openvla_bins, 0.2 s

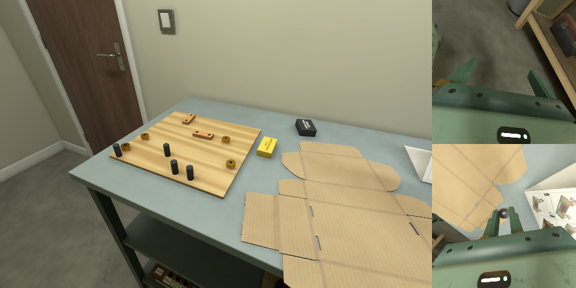R 491 -3 399, 0 82 57, 71 -40 58, 21. L -284 939 134, 29 88 -38, -82 2 -57, 110. Base. Head -14 34. Camera 1234, 0 -83 -56

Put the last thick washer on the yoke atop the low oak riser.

128 128 128 128 128 128 0 128 128 128 128 128 128 255 120 90 106 128 128
